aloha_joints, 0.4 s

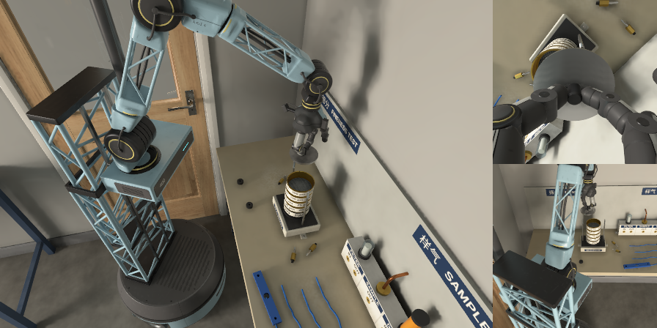R joints -3 20 16 106 -7 55 -45, 647 163 353, 0 0 -100, 39 92 0, 12, tips 0 -19 175, 30 95 176, 0 16 177, -30 95 177. Torso joints 569. Base. Camera 689 -664 1093, -21 67 -71, 96 28 -2
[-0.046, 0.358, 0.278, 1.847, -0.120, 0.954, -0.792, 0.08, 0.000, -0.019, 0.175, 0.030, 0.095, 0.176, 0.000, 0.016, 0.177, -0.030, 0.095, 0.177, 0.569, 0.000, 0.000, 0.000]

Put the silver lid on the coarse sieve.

[-0.010, 0.417, 0.234, 1.901, -0.126, 0.842, -0.763, 0.00, 0.000, -0.006, 0.170, 0.030, 0.094, 0.176, 0.000, -0.004, 0.169, -0.030, 0.095, 0.177, 0.569, 0.000, 0.000, 0.000]
